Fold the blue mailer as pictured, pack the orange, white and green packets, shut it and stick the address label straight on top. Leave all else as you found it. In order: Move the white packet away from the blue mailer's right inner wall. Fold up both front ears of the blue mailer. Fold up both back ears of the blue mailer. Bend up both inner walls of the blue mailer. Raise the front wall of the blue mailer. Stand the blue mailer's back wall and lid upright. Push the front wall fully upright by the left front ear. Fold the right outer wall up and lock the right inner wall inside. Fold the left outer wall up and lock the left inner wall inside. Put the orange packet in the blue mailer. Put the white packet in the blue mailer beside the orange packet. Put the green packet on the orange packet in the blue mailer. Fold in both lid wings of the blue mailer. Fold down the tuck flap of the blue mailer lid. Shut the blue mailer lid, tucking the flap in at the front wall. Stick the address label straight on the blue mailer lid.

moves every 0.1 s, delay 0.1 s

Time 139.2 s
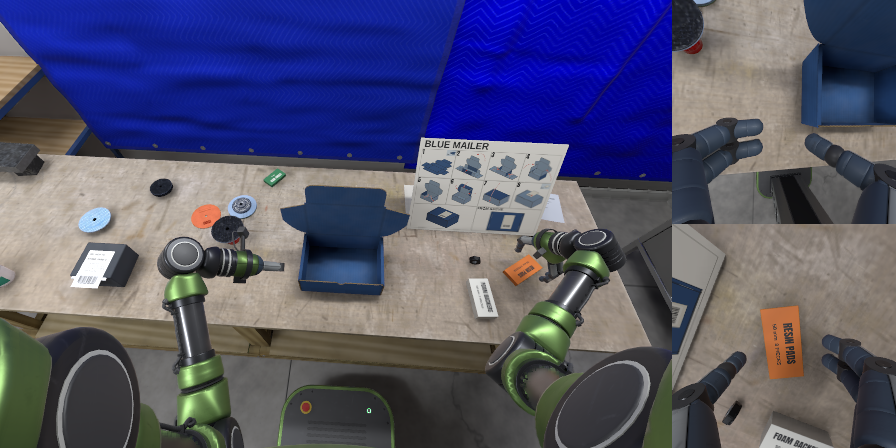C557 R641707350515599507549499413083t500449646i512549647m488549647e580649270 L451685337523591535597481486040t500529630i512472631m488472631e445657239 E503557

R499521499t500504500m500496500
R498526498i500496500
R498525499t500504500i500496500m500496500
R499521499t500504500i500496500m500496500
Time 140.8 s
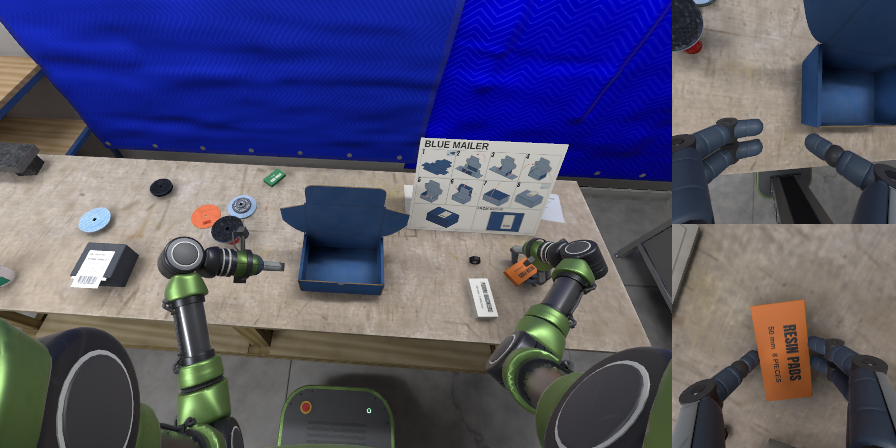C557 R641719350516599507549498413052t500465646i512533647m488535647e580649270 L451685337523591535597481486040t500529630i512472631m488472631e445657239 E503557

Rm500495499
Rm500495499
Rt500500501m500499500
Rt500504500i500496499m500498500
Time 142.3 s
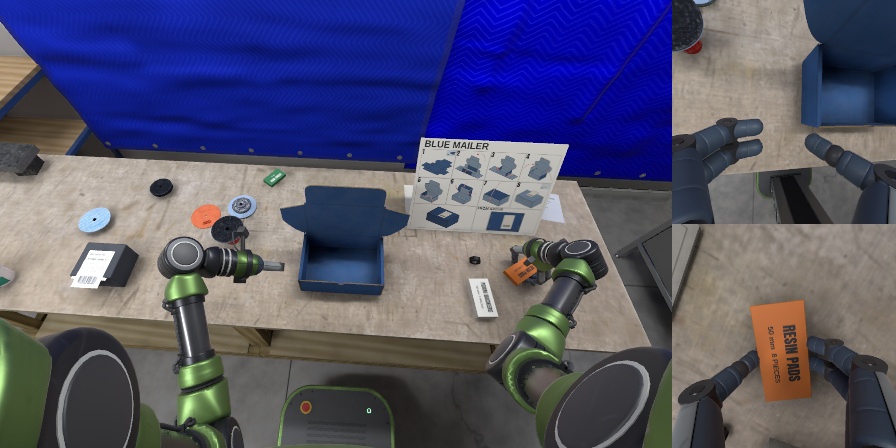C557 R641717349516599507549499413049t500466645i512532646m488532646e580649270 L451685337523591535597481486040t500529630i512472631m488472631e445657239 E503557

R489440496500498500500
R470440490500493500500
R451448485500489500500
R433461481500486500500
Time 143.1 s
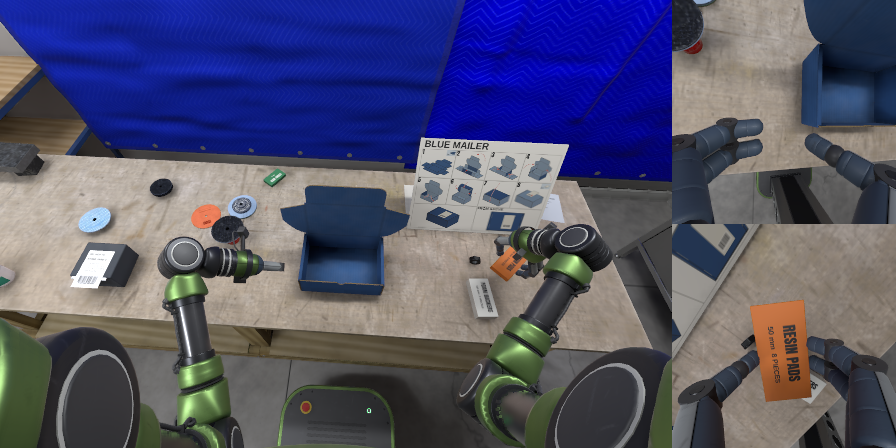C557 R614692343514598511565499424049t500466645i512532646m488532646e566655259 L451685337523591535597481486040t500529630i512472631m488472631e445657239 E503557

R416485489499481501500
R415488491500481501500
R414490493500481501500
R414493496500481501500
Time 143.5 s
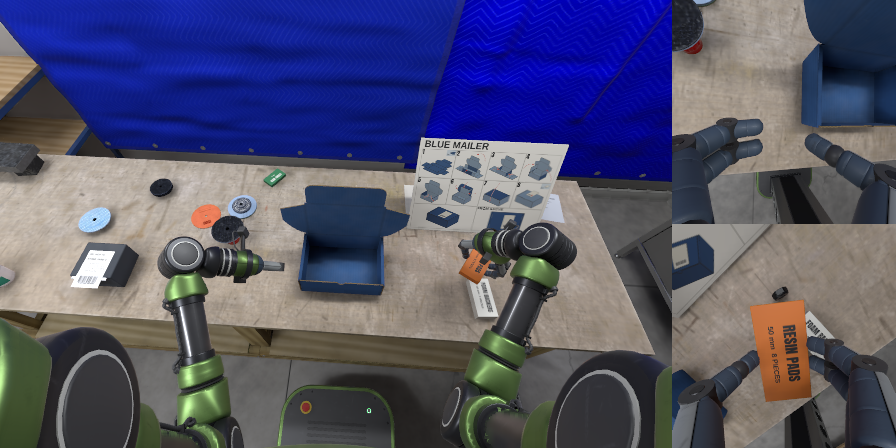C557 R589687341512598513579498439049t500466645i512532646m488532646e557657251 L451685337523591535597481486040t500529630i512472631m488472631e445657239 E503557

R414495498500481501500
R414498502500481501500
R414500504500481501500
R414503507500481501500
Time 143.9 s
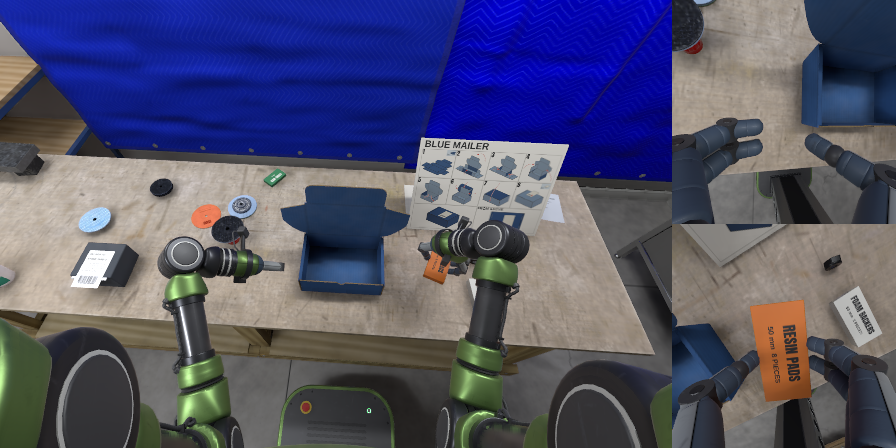C557 R563686341509598515589498455049t500466645i512532646m488532646e553657245 L452685337523591535597481486040t500529630i512472631m488472631e445657239 E503557

R415505509500481501500
R415508512500481501500
R416510514500481501500
R417513517501481501500
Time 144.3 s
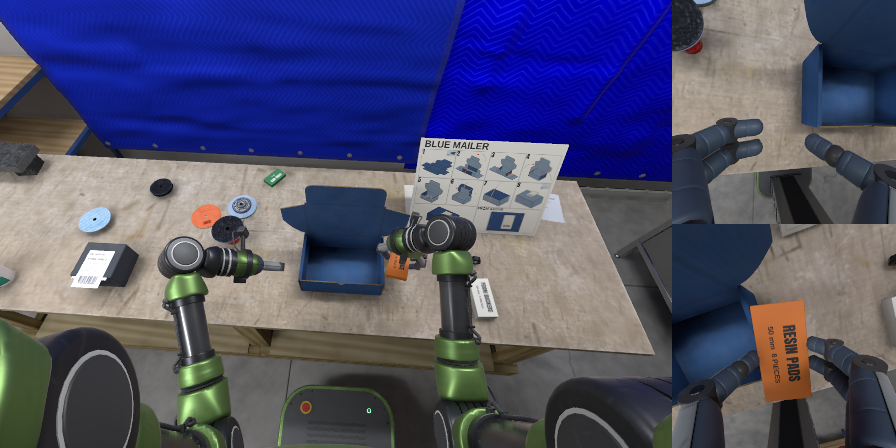C557 R534688345506599516597498476049t500466645i512532646m488532646e552657249 L452685337523591535597481486040t500529630i512472631m488472631e445657239 E503557

R421515519501482501500
R442512514501487501500
R465508508500492501500
R485503503
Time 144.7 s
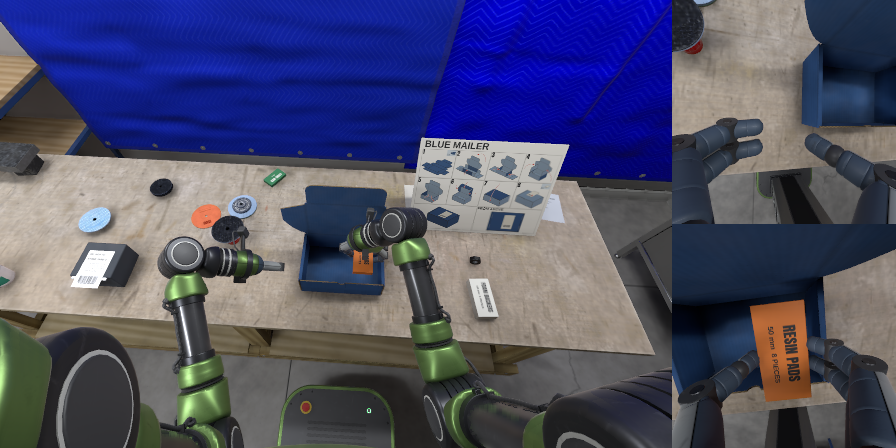C557 R514692349503598517600498492049t500466645i512532646m488532646e550656256 L452685337523591535597481486040t500529630i512472631m488472631e446657239 E503557

hold
hold
hold
hold
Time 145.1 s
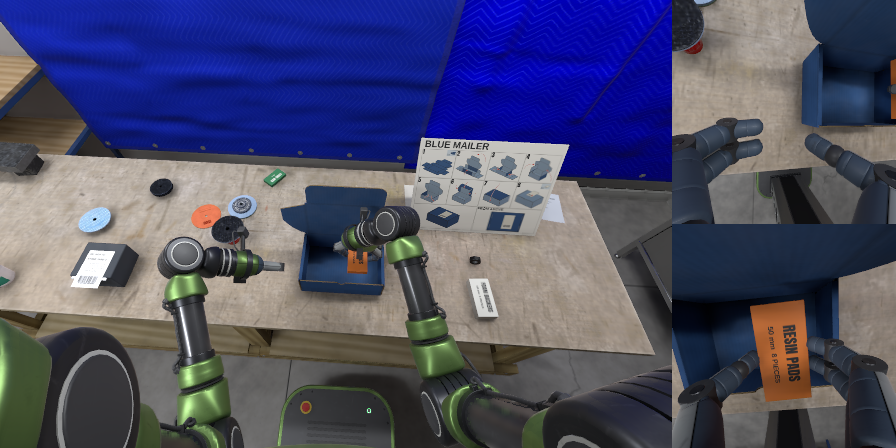C557 R513692350503599517600499493049t500466645i512532646m488532646e549656257 L452685337523591535597481486040t500529630i512472631m488472631e445657239 E503557

hold
hold
R501500500
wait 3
R501516502
R501533505
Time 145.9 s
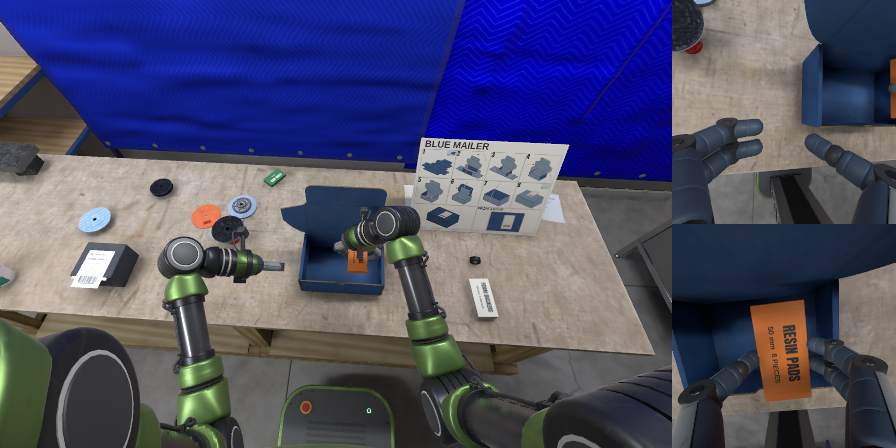C557 R513692350502599517600499493049t500466645i512532646m488532646e549656258 L452685337523591535597481486040t500529630i512472631m488472631e445657239 E503557

R501548505
R501553503
R500551500
R500545499
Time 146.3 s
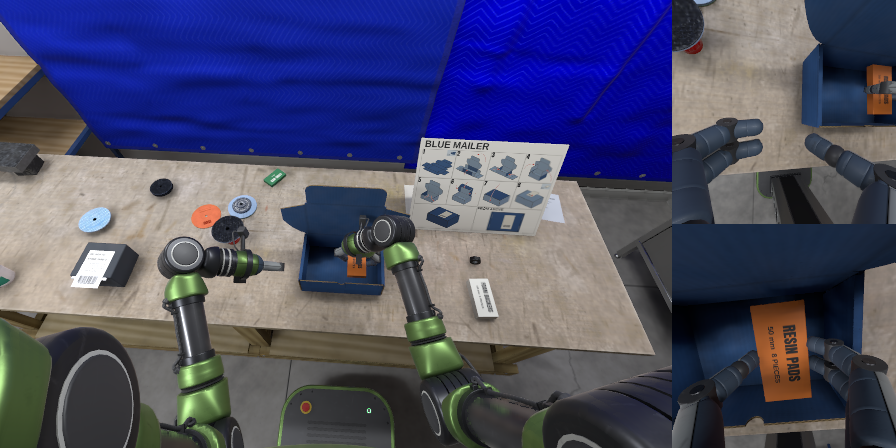C557 R513708352502599516600499493049t500466645i512532646m488532646e549656257 L452685337523591535597481486040t500529630i512472631m488472631e446657239 E503557

R500534498
R500524498
R500513499
R501506499
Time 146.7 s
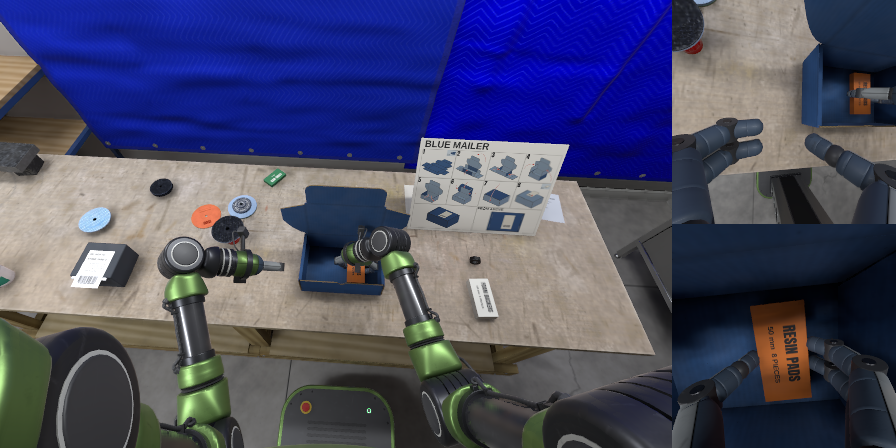C557 R513717352502599517600499493049t500466645i512532646m488532646e549656257 L452685337523591535597481486040t500529630i512472631m488472631e446657239 E503557

hold
R501500499
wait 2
Rt500506499i500495500m500496500
Rt500501500i500499500m500499500
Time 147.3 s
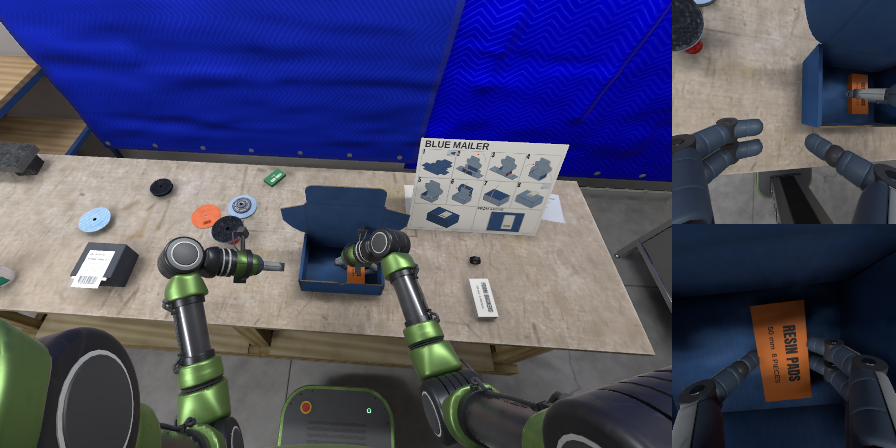C557 R513718352502599517600499493049t500466645i512532646m488532646e549656257 L452685337523591535597481486040t500529630i512472631m488472631e446657239 E503557

Rt500498500i500501500m500501500
Rt500497500i500502500m500503500
Rt500496500i500504500m500504500
Rt500492500i500509500m500508500
Rt500485500i500516500m500515500
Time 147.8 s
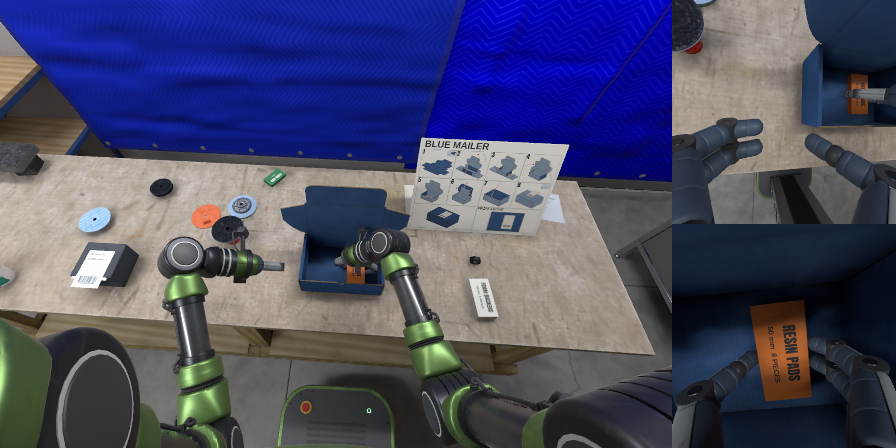C557 R513718352502599517600499493056t500462645i512535647m488536647e549656257 L452685337523591535597481486040t500529630i512472631m488472631e446657239 E503557

Ri500514500m500514500
hold
hold
hold
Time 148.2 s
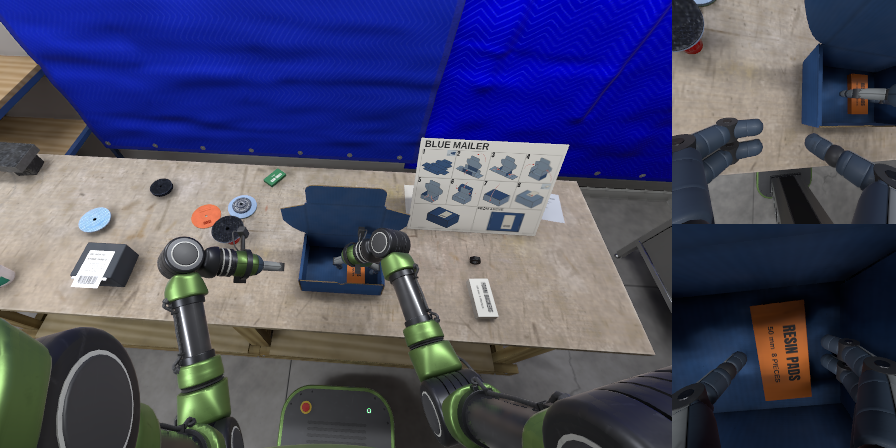C557 R513718352502599517600499493083t500449645i512549647m488549647e549656257 L452685337523591535597481486040t500529630i512472631m488472631e446657239 E503557

hold
R500492499
R500478499
R500459497
R500441495
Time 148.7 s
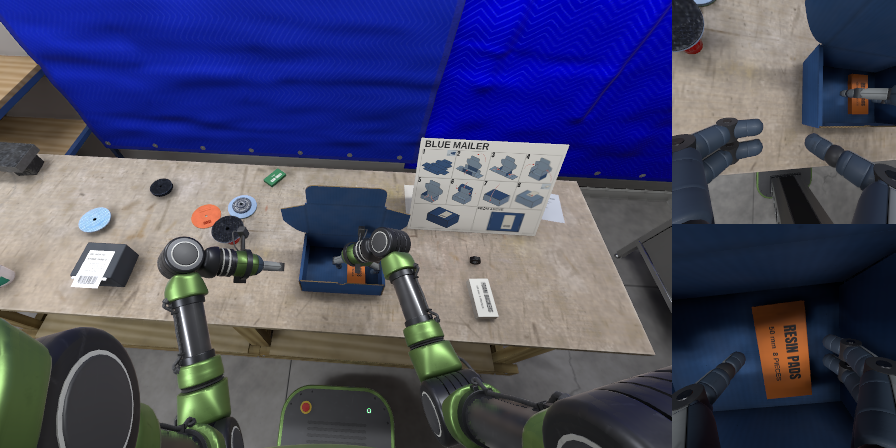C557 R513715352502599517600499493085t500448645i512550647m488551647e549656257 L452685337523591535597481486040t500529630i512472631m488472631e446657239 E503557

R504432492504496497500
R512430489510491491500
R522438487516484485500
R530450486521478479500
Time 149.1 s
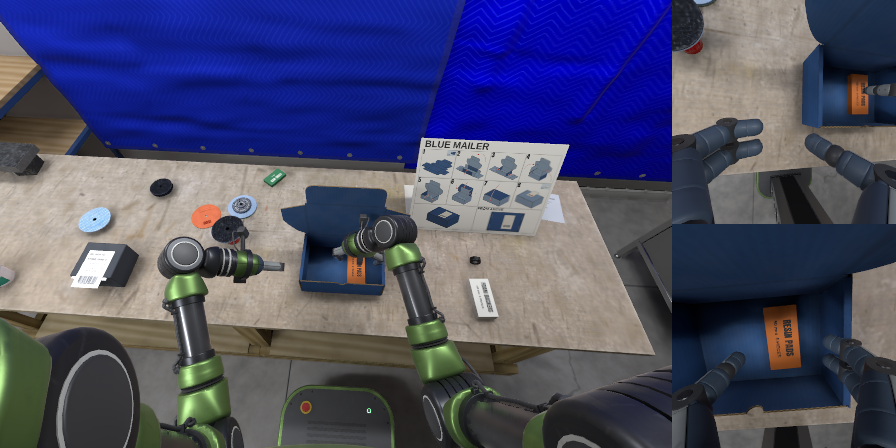C557 R515695350506597523600495498085t500448645i512550647m488551647e550657254 L452685337523591535597481486040t500529630i512472631m488472631e446657239 E503557

R535463486523474476500
R538472486523471473500
R539478487521469472500i500501500
R540482487519468471500
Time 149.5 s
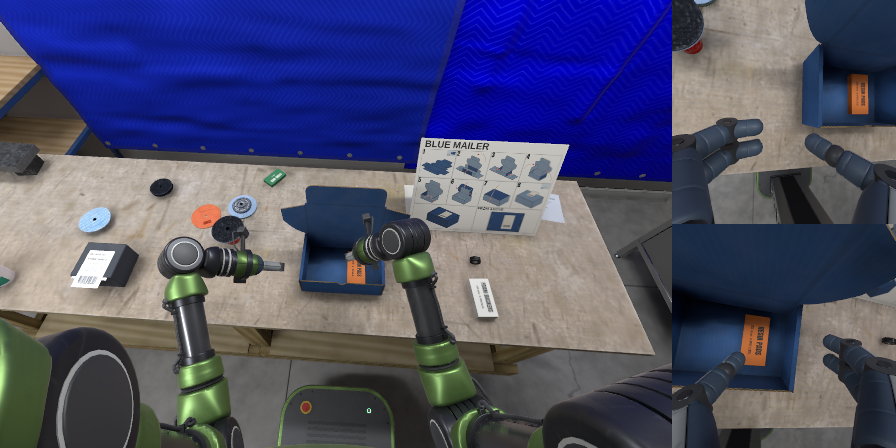C557 R526683347519585548593468520085t500448645i512550647m488551647e553657243 L452685337523591535597481486040t500529630i512472631m488472631e446657239 E503557

R540485487517466471500
R540487487514466470500
R540489487511465470500
R540491488509464469500
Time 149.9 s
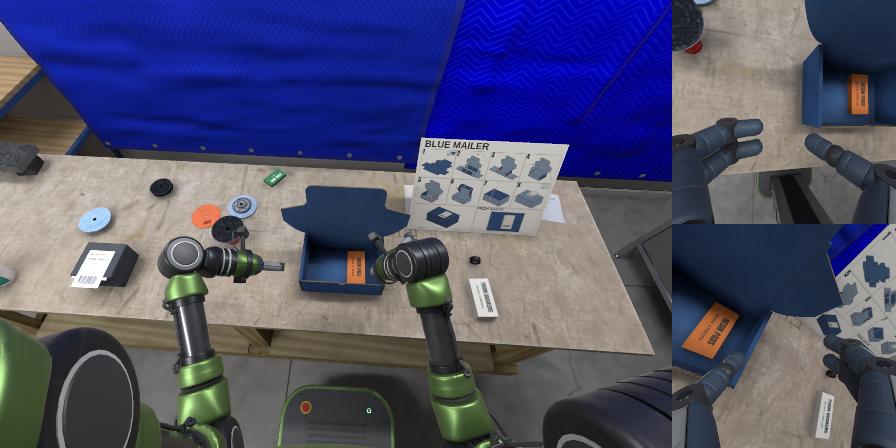C557 R538678344521568570567438541086t500448645i512551647m488551647e555656231 L452685337523591535597481486040t500529630i512472631m488472631e445657239 E503557

R541494488506464470500
R541497488503463470500
R541499489500463470500
R541501489497463470500
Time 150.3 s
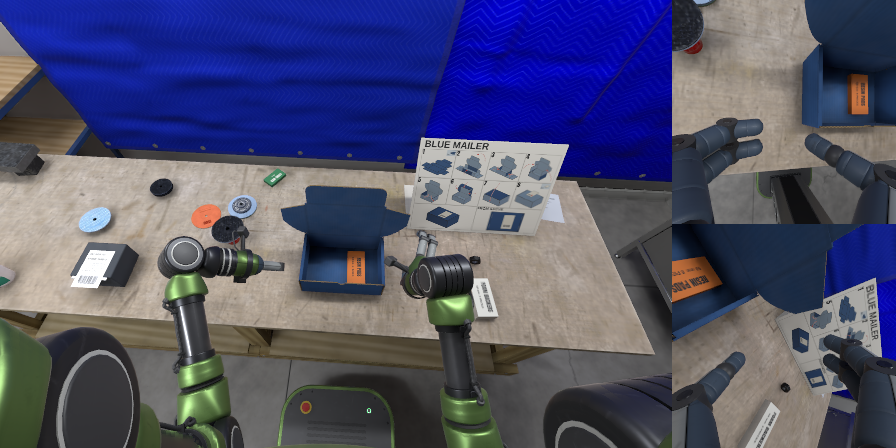C557 R551676341512558580525420554086t500448645i512551647m488551647e554655223 L452685337523591535597481486040t500529630i512472631m488472631e445657240 E503557

R541504489494463471500
R541506489491463472500
R541508490489462473500
R541511490486463473500
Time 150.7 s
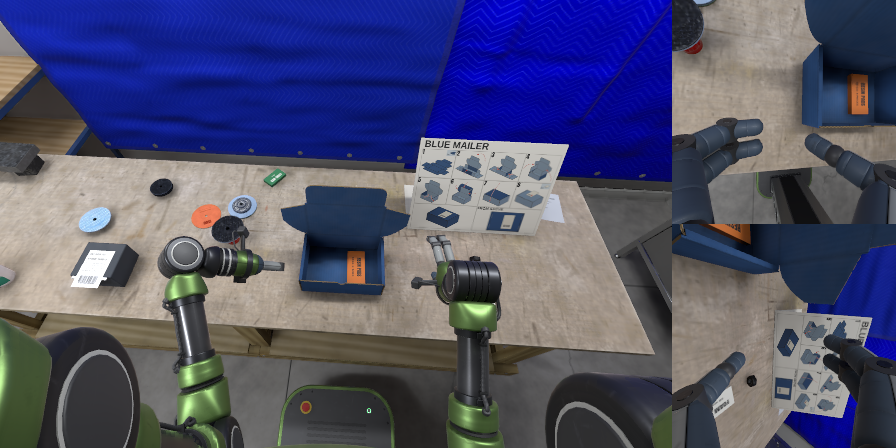C557 R563677338498562579477423559086t500448645i512551647m488551647e550655223 L452685337523591535597481486040t500529630i512472631m488472631e445657240 E503557

R541513490483463474500
R540516490481464475500
R540518491478464477500
R540520492476465478500
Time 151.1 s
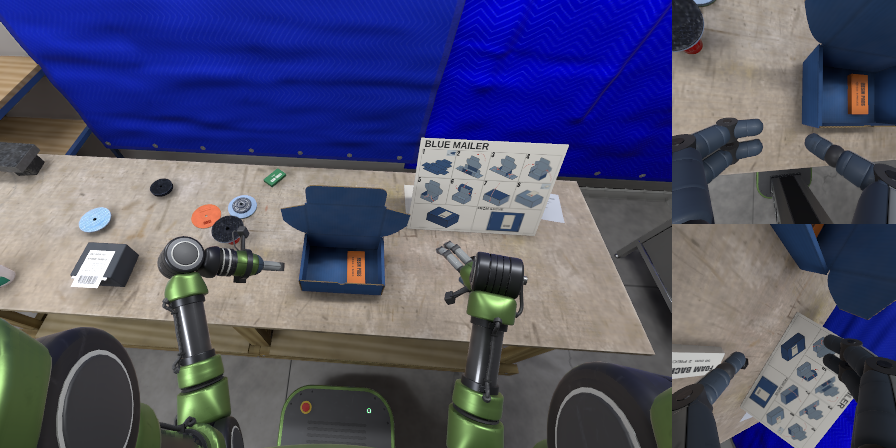C557 R574681335488574566440441555086t500448645i512551647m488551647e549656228 L452685337523591535597481486040t500529630i512472631m488472631e445657240 E503557

R540523492473465480500
R540525492471466481500
R539528492469467483500
R539530492468469485500
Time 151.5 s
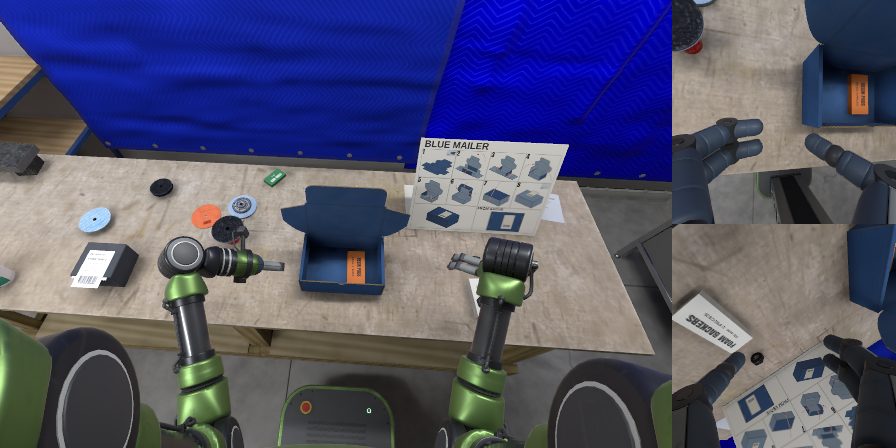C557 R586688332486591539413470539086t500448645i512551647m488551647e551657239 L452685337523591535597481486040t500529630i512472631m488472631e445657239 E503557

R538534492466470487500
R538538492465471488500
R531533494470476490500
R521522496480484493500
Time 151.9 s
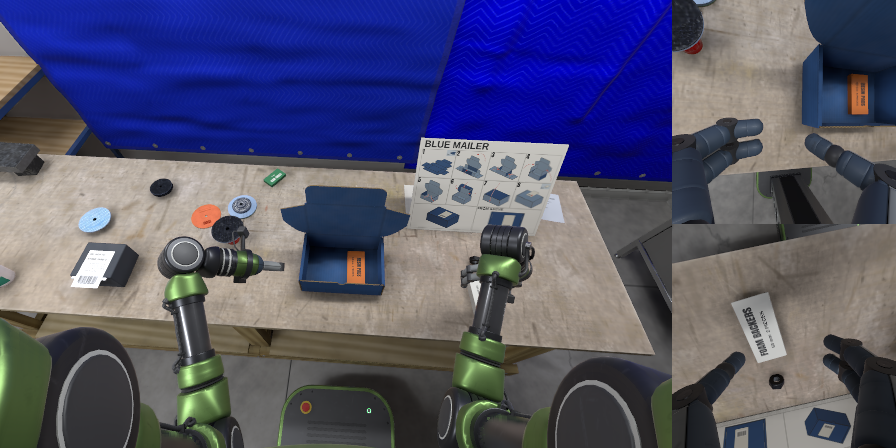C557 R598699329493600501401493514086t500448645i512551647m488551647e555657251 L451685337523591535597481486040t500529630i512472631m488472631e445657239 E503557

hold
R503503498
R500500498499499500500
hold
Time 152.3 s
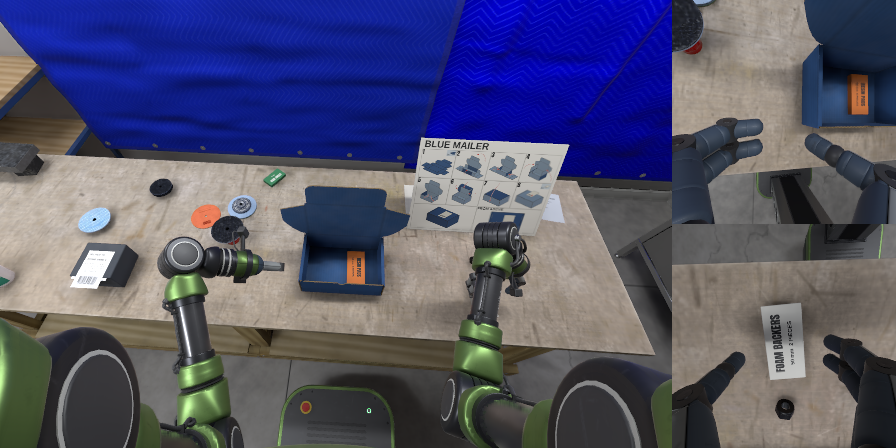C557 R603704327500599483400500500086t500448645i512551647m488551647e557656256 L451685337523591535597481486040t500529630i512472631m488472631e445657239 E503557

hold
hold
R500510499t500505500i500496500m500495500
R500519499
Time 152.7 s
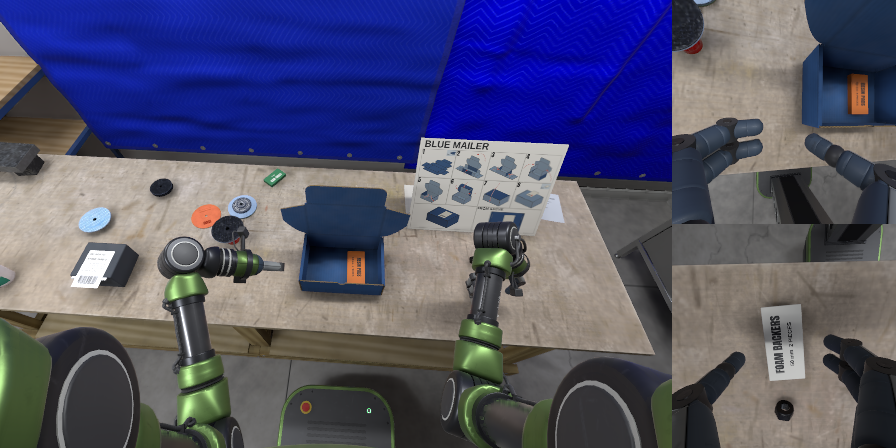C557 R603704328500598483400500500085t500448645i512551647m488551647e557656256 L451685337523591535597481486040t500529630i512472631m488472631e445657239 E503557

R499525499t500505500i500496500m500495500
R499524499t500505500i500496500m500495500
R499521499t500505500i500496500m500495500
R500518499t500505500i500496500m500495500
